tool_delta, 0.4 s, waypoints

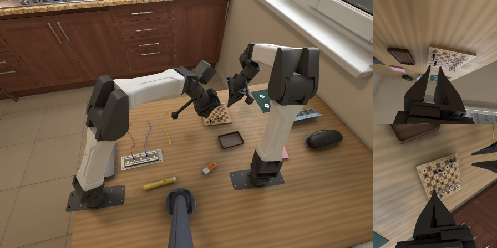R 198 566 495, -41 91 -8, -91 -42 -7, 0. L 84 564 439, 57 82 10, -16 -1 99, 20. Camera 634, 0 82 57, 100 0 0

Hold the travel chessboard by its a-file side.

R500500501500500500500 L495501510500499502500
